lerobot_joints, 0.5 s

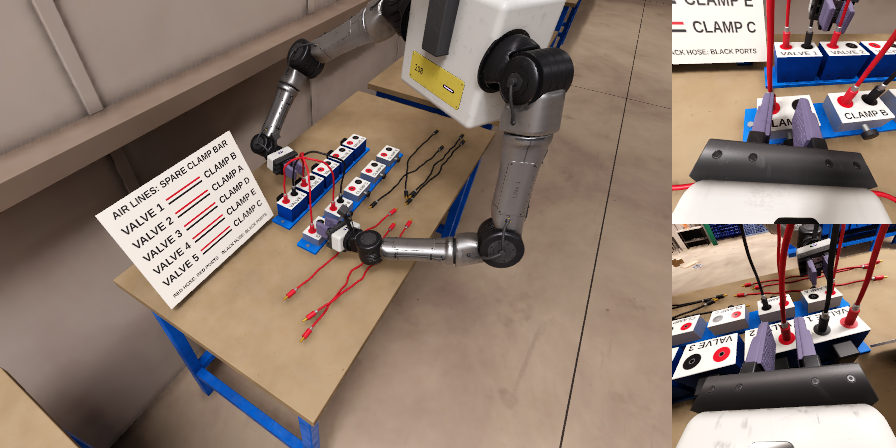R joints 46 47 -95 68 -17 79 -138, 384 -244 107, -34 93 -12, 93 35 6, 26. L joints 3 20 -42 89 108 -27 76, 395 -4 74, 38 -91 -18, -92 -36 -13, 26. Torso joints 552. Base. Camera 716 713 885, -31 -63 -71, -90 44 1
{"right_j1.pos": 45.7, "right_j2.pos": 47.4, "right_j3.pos": -95.0, "right_j4.pos": 68.0, "right_j5.pos": -16.5, "right_j6.pos": 78.6, "right_j7.pos": -138.3, "right_grip.pos": 28, "left_j1.pos": 2.8, "left_j2.pos": 19.9, "left_j3.pos": -41.6, "left_j4.pos": 88.8, "left_j5.pos": 107.6, "left_j6.pos": -27.4, "left_j7.pos": 76.1, "left_grip.pos": 28, "t1.pos": 552.0, "forward.pos": 0.0, "left.pos": 0.0, "turn_left.pos": 0.0}

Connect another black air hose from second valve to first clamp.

{"right_j1.pos": 37.9, "right_j2.pos": 61.3, "right_j3.pos": -89.2, "right_j4.pos": 91.8, "right_j5.pos": -8.1, "right_j6.pos": 50.2, "right_j7.pos": -143.2, "right_grip.pos": 28, "left_j1.pos": 4.1, "left_j2.pos": 30.8, "left_j3.pos": -54.6, "left_j4.pos": 102.5, "left_j5.pos": 87.7, "left_j6.pos": -18.8, "left_j7.pos": 88.2, "left_grip.pos": 28, "t1.pos": 552.1, "forward.pos": -0.1, "left.pos": -0.1, "turn_left.pos": 0.0}
